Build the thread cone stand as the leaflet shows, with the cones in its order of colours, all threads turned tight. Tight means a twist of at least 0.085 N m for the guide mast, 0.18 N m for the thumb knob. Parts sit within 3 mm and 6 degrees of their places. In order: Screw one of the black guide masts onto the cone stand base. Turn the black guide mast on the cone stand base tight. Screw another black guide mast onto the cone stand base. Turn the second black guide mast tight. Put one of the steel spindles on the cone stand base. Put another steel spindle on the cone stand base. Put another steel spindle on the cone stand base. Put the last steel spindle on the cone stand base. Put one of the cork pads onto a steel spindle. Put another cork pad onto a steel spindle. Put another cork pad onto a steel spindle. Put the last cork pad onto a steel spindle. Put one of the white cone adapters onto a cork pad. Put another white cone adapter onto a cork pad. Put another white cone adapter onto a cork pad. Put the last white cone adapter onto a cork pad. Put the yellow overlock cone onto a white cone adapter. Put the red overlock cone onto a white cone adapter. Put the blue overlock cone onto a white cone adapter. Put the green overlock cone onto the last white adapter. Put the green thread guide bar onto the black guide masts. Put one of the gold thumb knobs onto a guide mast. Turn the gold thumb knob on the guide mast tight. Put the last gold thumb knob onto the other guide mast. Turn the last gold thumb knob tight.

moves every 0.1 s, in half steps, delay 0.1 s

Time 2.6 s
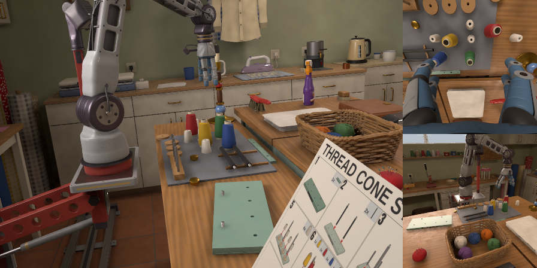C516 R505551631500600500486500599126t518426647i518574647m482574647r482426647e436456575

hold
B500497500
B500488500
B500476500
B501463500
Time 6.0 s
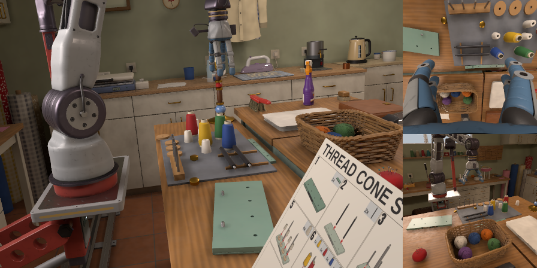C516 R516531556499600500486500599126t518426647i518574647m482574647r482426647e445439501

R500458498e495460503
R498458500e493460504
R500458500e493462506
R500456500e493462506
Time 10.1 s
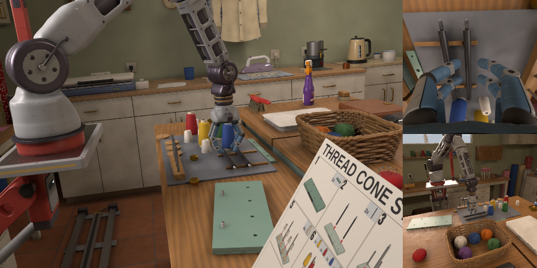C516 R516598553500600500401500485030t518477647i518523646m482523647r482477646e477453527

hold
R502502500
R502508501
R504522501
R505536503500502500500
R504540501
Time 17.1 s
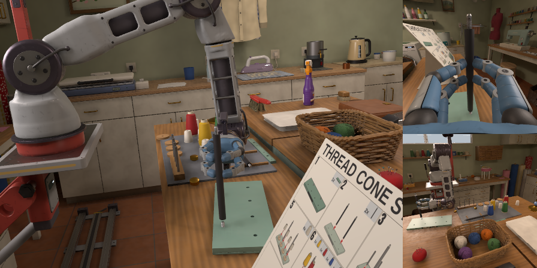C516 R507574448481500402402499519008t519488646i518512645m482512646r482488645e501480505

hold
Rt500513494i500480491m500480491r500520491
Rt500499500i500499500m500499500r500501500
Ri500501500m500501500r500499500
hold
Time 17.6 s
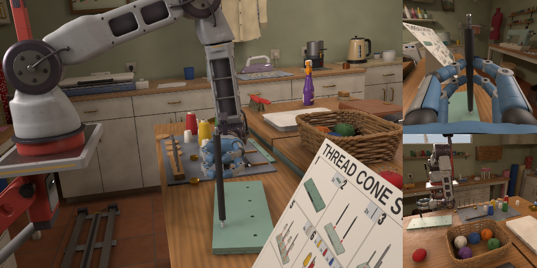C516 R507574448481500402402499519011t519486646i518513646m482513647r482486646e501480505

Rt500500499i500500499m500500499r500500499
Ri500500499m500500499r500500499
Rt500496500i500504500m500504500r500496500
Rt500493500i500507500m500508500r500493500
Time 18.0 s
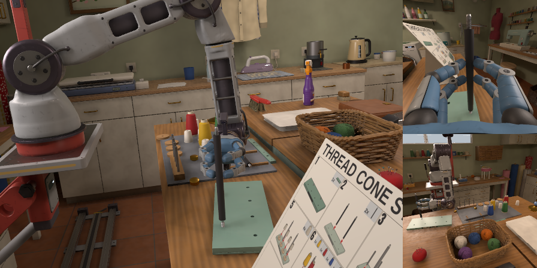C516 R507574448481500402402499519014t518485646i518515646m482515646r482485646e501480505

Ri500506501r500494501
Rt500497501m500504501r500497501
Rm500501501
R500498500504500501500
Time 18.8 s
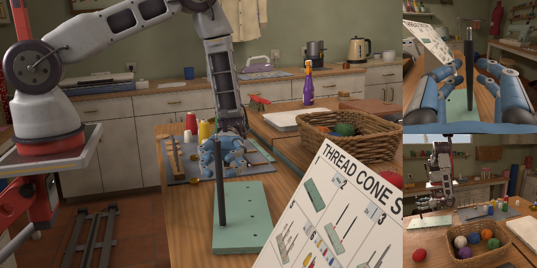C516 R507573448479513403402499521026t519479647i518521647m482521647r482479647e498470503

R503482503560514483500
R505480503562514483500
R504480501561514481500
R506480500561516479500
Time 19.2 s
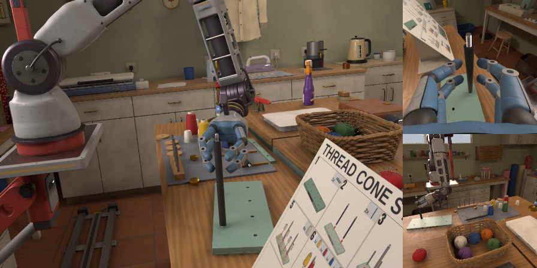C516 R507571450474552419405499530026t519479647i518521647m482521647r482479647e486448492

R503480497560516477500
R501480498560514477500
R499480496560514475500
R501480496559514473500
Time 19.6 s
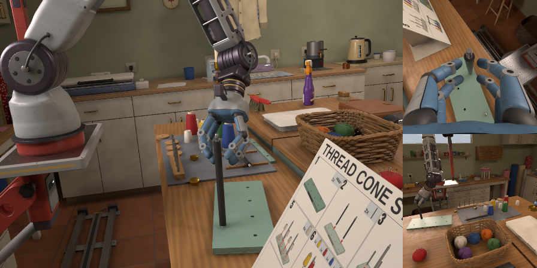C516 R508568451478584451408499540026t519479647i518521647m482521647r482479647e472432479

R500480494555514474500
R498484492551512473500
R500486492544510477500
R499490494532508482500
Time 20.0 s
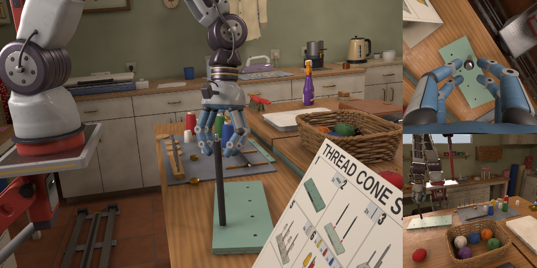C516 R508564450494599490413500549026t519479647i518521647m482521647r482479647e460424467

R501494498522506488500
R498496499511502493500
R500498500505500497500
R498500500502500500500
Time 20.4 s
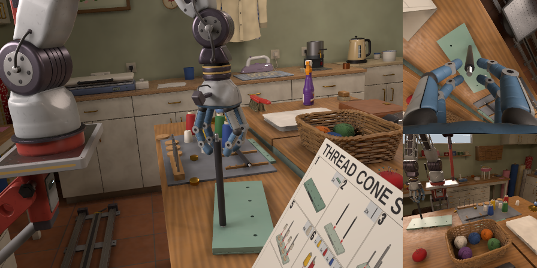C516 R509563450500600500414500551026t519479647i518521647m482521647r482479647e457423464

hold
hold
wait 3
R500500502
hold
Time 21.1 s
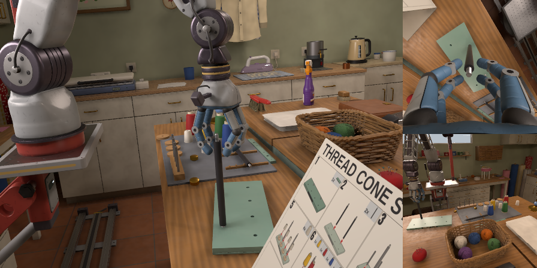C516 R509563450500600500414500551026t519479647i518521647m482521647r482479647e457423464

hold
hold
R500502500500504500500t500504500i500497500m500495500r500504500
R500502500500508500500t500506500i500493500m500494500r500507500
R500502500500510500500t500506500i500490500m500494500r500505500
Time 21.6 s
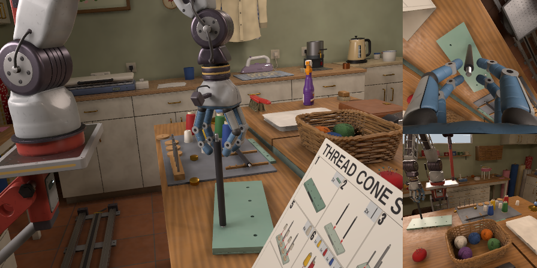C516 R509564451500600500416500554018t519483647i518517647m482517647r482483647e457423464

R502500500500510500500t500506500i500495500m500493500r500505500
R502500500500512500500t500501500i500495500r500505500
R502500500500512500500t500507497i500491496m500490496r500510496
R500502498500510500500t500515493i500480490m500481490r500519491
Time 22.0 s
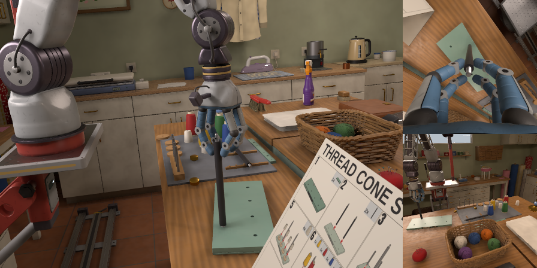C516 R509564450500600500420500560012t518485647i518513647m482510646r482489646e457423464

R501502498500514500500t500519491i500476487m500478487r500522488
R503500495500532500500t500517492i500478489m500484491r500516492
R506500492500556500500t500519491i500476488m500483491r500517491
R507500488500586500500
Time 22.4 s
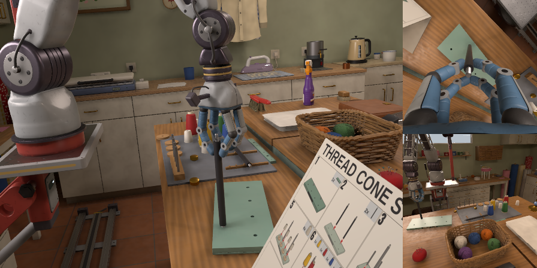C516 R510564450500600500434500575010t518486646i518512646m482505643r482494643e458423464

R506500484500610500500
R504500483500622500500
R500500482500624500500
R495500481500624500500
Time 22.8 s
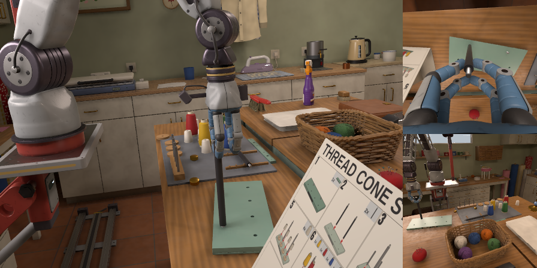C516 R511564446500600500519500598009t518486646i518512646m482505643r482494643e459424462

R489500482502626500500
R486500485502626500500
R483500488500626500500
R479500491500624500500
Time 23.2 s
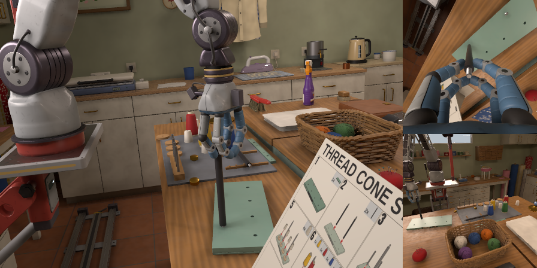C516 R509564443500600500581500558009t518487646i518512646m482505643r482494643e458424460

R478500495500624500500
R477500500502624500500
R479500505502624500500t501517492i499476488m500484491r500516492
R480500509500624500500
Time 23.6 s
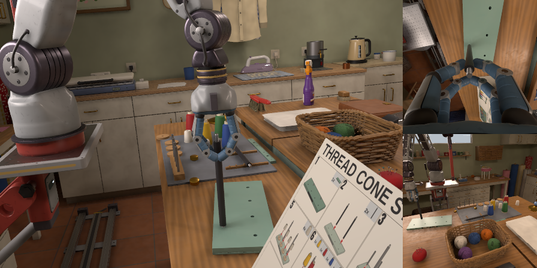C516 R505564442501600500597499476009t518487646i518513646m482505643r482494643e455423460

R481500513500624502500
R484500517502624500500
R488500519502624500500t500515493i499476488m500485492r500515492
R493500520500624500500
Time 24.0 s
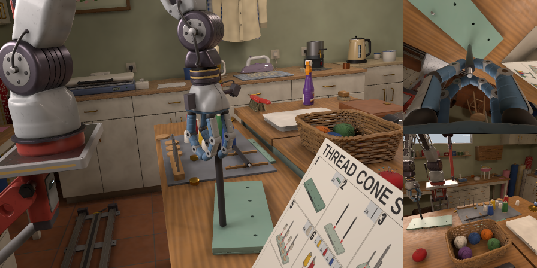C516 R502564444500600500545500411010t518488646i518513646m482505643r482494643e454422461

R497500521500624500500i499477489r500514493
R501500522500624500500
R505500521502624500500
R509500520502624500500
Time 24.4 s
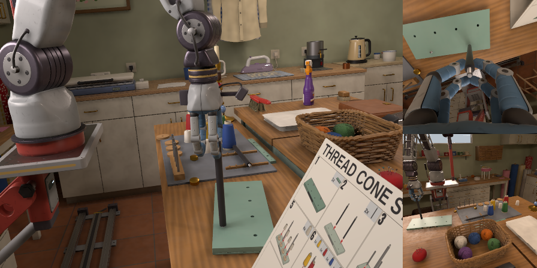C516 R502564448500600500462500408010t518487646i518513646m482505643r482494643e454421463

R513500517500624498500
R516500515500624500500
R517500510500620500500
R516500506502604500500
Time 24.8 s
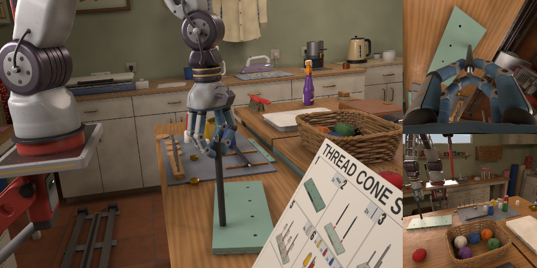C516 R505564451500600500405500468010t518487646i518513646m482505643r482494643e456422464

R511500503500580500500
R506500500500544500500i499477489m500485493
R502500501500516500500i499477489
Ri499477488
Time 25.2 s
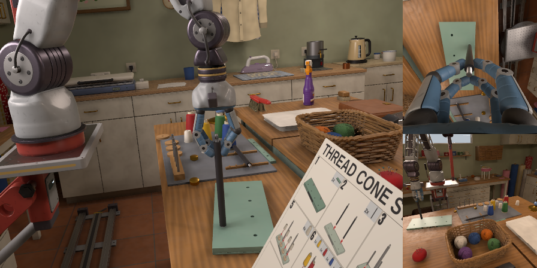C516 R506564451500600500400500504010t518487646i518512646m482505644r482494643e456422465

Ri499477488m500485492
Ri499477489
R500500500500498500500t500508497i499488496m500492497r500507497
R498500500500494500500t500501500i500500501m500499500r500501500
R498500500500492500500t500499500i500501500m500501500r500499500
R498500500500490500500
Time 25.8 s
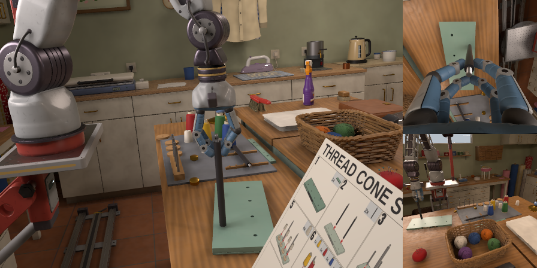C516 R506564451500600500400500501013t518485647i518514647m482506645r482493644e456422465

R498500500500478500500t500500499i500501499m500501499r500500499
R494500500500456500500t500499500r500499500
R489500497500426500500t500497500i500503500m500503500r500497500
R484500494500398500500i500503500
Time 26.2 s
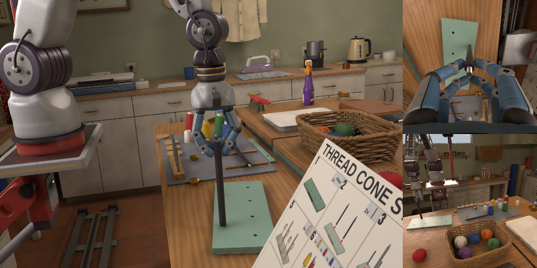C516 R505564451500600500404500472016t518484647i518515646m482508644r482491644e456422465

R483500490500382500500t500499500i500502500
R484500487500376500500m500505501r500496501
R490500484500374500500m500506502r500494502
R493500481500374500500m500506502r500494502
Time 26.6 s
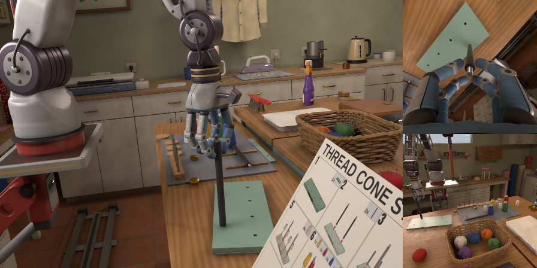C516 R502564449500600500447500415019t518482647i518517646m482512645r482488644e454421463

R497500480500374500500
R501500479500374500500m500503501
R505500480498374500500r500498501
R508500484498374500500
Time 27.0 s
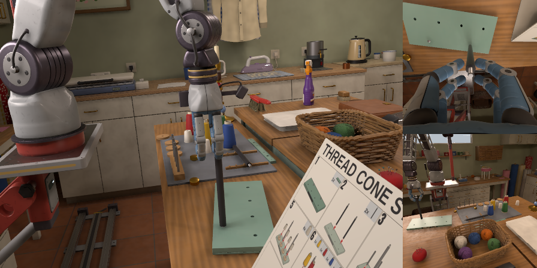C516 R502564445500600500531500405019t518482647i518517646m482517647r482483646e454422461

R511500487500374500500
R516500488500374500500
R518500491500374500500
R519500495498374500500
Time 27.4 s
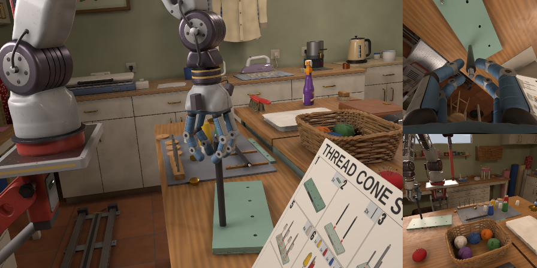C516 R505564442500600500593500462019t518482647i518517646m482517647r482482647e455423460

R519500501498374500500
R520500505500374500500
R518500508500374500500
R515500511500374500500
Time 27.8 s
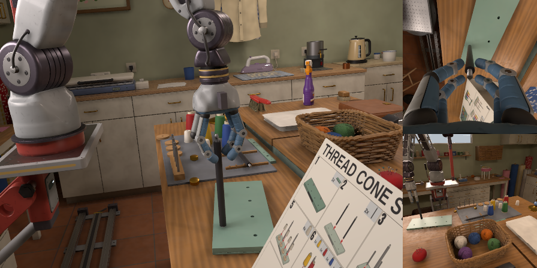C516 R508564443500600500588500547019t518482647i518517646m482517647r482482647e457424460

R512500516498374500500
R509500518498374500500
R505500519500374500500
R501500520500374502500
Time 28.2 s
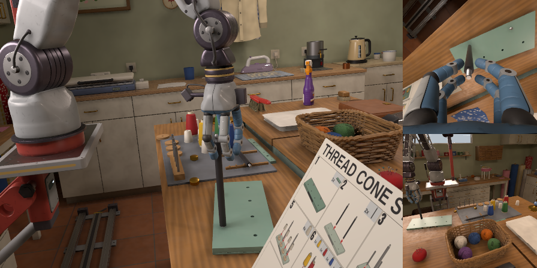C516 R511564446500600500510500600019t518482647i518517646m482517647r482482647e458424462

R497500519500374500500
R492500518500374500500
R491500513500386500500
R490500511498406500500
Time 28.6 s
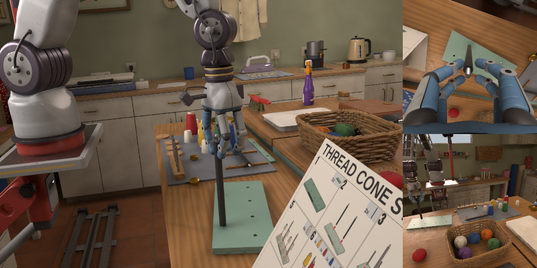C516 R510564449500600500439500579019t518482647i518517646m482517647r482482647e458423464

R491500506500438500500
R495500503500470500500
R500500500
hold
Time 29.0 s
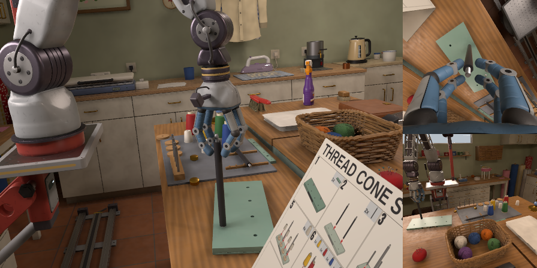C516 R508564450500600500414500551019t518482647i518517646m482517647r482482647e457423464

R502500500500500500500
hold
Rt500502500i500499500m500498500r500502500
R500500500500504500500t500506500i500496500m500495500r500505500
R500500500500508500500m500495500r500505500
